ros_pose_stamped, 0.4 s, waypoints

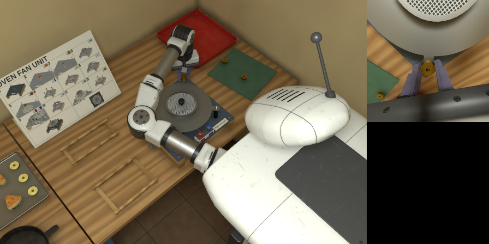R 738 -188 142, 0 -1 -100, 45 89 0, 26. Base. Camera -26 486 1311, 42 -37 -83, -66 -75 0
pose: {position: {x: 0.7377, y: -0.1877, z: 0.1424}, orientation: {x: 0.229, y: 0.973, z: -0.003, w: 0.000}}
gripper: {position: 0.0259}
base: {forward: 0.0000, left: 0.0000, turn_left: 0.000}

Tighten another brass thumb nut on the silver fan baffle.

pose: {position: {x: 0.7372, y: -0.1869, z: 0.1419}, orientation: {x: -0.180, y: 0.984, z: -0.002, w: 0.001}}
gripper: {position: 0.0529}
base: {forward: 0.0001, left: -0.0001, turn_left: 0.000}
